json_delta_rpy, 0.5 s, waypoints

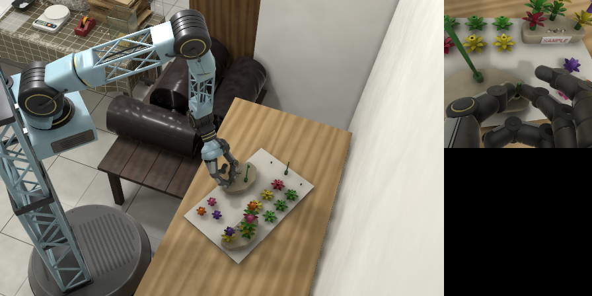R 604 -291 925, 9 -74 -67, -98 -18 6, 2, tips 0 -15 175, 30 32 178, 0 10 178, -30 -25 119. Base. Camera 29 -1176 2470, 32 53 -79, 88 -47 4

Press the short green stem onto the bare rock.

{"arm": {"position": {"x": -0.2, "y": 0.6, "z": -14.2}, "rotation": {"roll": 0.1, "pitch": 0.0, "yaw": 0.0}, "grip": 0.02, "thumb": {"thumb_x": 0.0, "thumb_y": -0.7, "thumb_z": 1.7}, "index": {"index_x": 0.0, "index_y": 0.1, "index_z": 0.3}, "middle": {"middle_x": 0.0, "middle_y": 0.1, "middle_z": 0.9}, "ring": {"ring_x": 0.0, "ring_y": 0.0, "ring_z": 0.3}}, "base": {"forward": -0.1, "left": 0.0, "turn_left": 0.0}}
